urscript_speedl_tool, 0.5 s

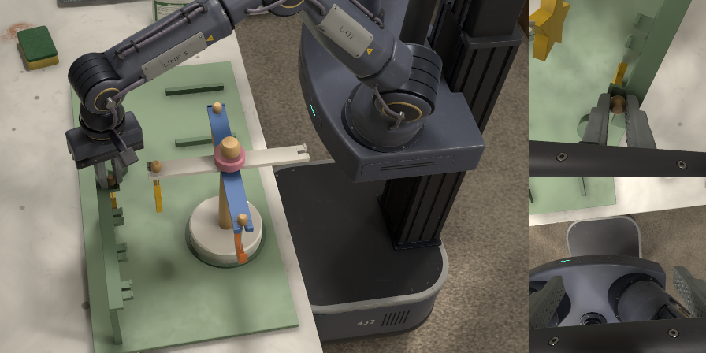R 64 885 1269, 0 100 0, -18 0 98, 110. L -188 1069 826, 0 100 0, -89 0 -46, 15. Camera 1216, 5 78 62, 100 -7 0

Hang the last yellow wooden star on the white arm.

speedl(in_tool([0.000, 0.000, 0.000, 0.00, 0.00, 0.00]), a=5) # right
rq_move(0) # right
speedl(in_tool([-0.001, -0.002, -0.010, 0.00, 0.00, 0.00]), a=5) # left
rq_move(254) # left
